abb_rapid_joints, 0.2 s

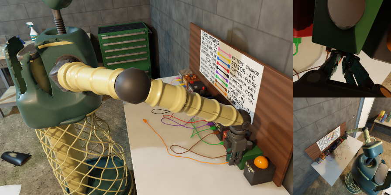R joints 114 54 32 80 -66 -57 10, 786 -587 57, 1 0 -100, 2 -100 0, 13. Torso joints 704. Base. Camera 355 -1246 850, 8 86 -51, 99 -14 -9
MoveAbsJ [114.5,54.4,32.3,79.8,-66.2,-57.2,9.9], vmax, fine, tool0;
g_MoveTo 12.9;
Set_torso [703.5];
Set_base [0.0,0.0,0.0];

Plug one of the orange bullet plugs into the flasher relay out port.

MoveAbsJ [114.5,54.5,32.3,79.8,-66.1,-57.2,9.9], vmax, fine, tool0;
g_MoveTo 30.1;
Set_base [0.1,0.0,0.0];
